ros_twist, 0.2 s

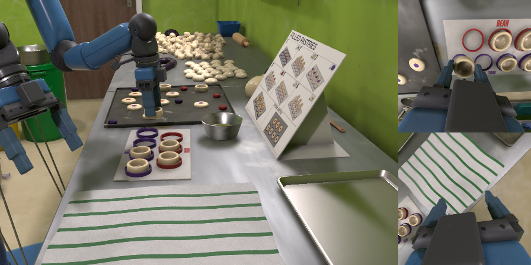R 395 -479 171, 50 -27 -82, -48 -88 0, 94. L 488 5 90, 7 0 -100, -12 -99 -1, 51. Base. Camera 681 -1099 456, -5 93 -37, 100 5 -1

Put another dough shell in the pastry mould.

right_twist: {linear: {x: 0.000, y: 0.000, z: 0.000}, angular: {x: 0.00, y: 0.00, z: 0.00}}
right_gripper: {position: 0.094}
left_twist: {linear: {x: -0.052, y: -0.166, z: -0.020}, angular: {x: 0.00, y: 0.00, z: 0.00}}
left_gripper: {position: 0.050}
cmd_vel: {linear: {x: 0.000, y: 0.000}, angular: {z: 0.00}}
